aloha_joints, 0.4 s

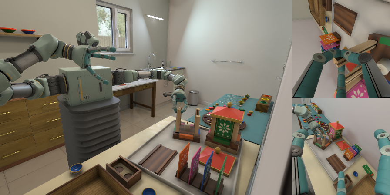R joints 97 44 -45 136 -122 76 -50, 403 -32 465, 53 80 -28, 77 -60 -23, 142, tips 0 -82 147, 71 41 147, -71 41 147. L joints 101 82 -104 104 147 -54 -14, 492 338 181, 43 -69 -58, -66 19 -72, 10, tips 0 5 145, 4 -3 146, -25 -14 146. Torso joints 326. Base. Camera 1003 -358 521, -71 63 -30, 66 75 1
[1.758, 1.439, -1.817, 1.819, 2.567, -0.934, -0.239, 0.07, 0.000, 0.005, 0.145, 0.004, -0.003, 0.146, -0.025, -0.014, 0.146, 1.687, 0.771, -0.786, 2.373, -2.124, 1.328, -0.872, 1.00, 0.000, -0.082, 0.147, 0.071, 0.041, 0.147, -0.071, 0.041, 0.147, 0.326, 0.000, 0.000, 0.000]

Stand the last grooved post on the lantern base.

[1.719, 1.436, -1.824, 1.810, 2.575, -0.902, -0.296, 0.15, 0.000, -0.018, 0.128, -0.024, 0.014, 0.119, 0.009, 0.005, 0.125, 1.687, 0.771, -0.786, 2.374, -2.124, 1.328, -0.872, 1.00, 0.000, -0.082, 0.147, 0.071, 0.041, 0.147, -0.071, 0.041, 0.147, 0.326, 0.000, 0.000, 0.000]
